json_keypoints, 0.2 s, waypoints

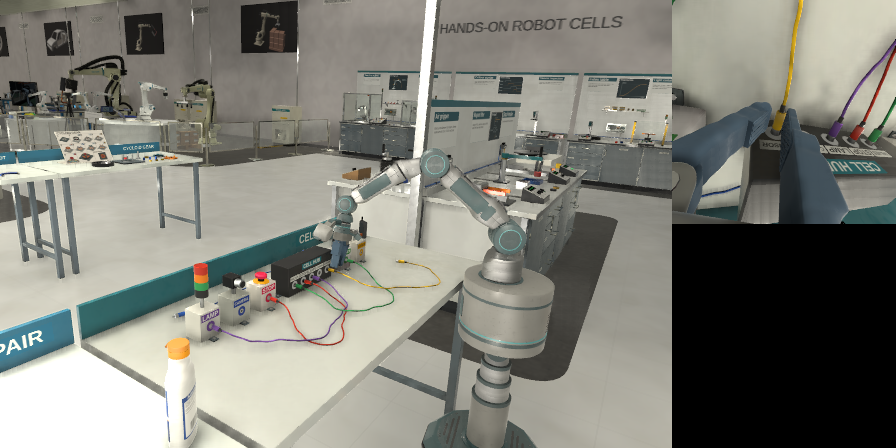R 658 242 70, 7 23 -97, 17 96 24, 18. Base. Camera -20 1874 736, 37 -89 -27, -92 -40 4
{"arm": {"points": [649.8, 214.3, 186.5, 655.1, 224.1, 65.5, 661.3, 260.0, 74.5]}, "base": [0.0, 0.0, 0.000]}

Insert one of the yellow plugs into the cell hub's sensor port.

{"arm": {"points": [627.3, 179.5, 202.8, 630.4, 186.7, 80.7, 636.8, 232.2, 92.8]}, "base": [0.2, 0.0, -0.001]}
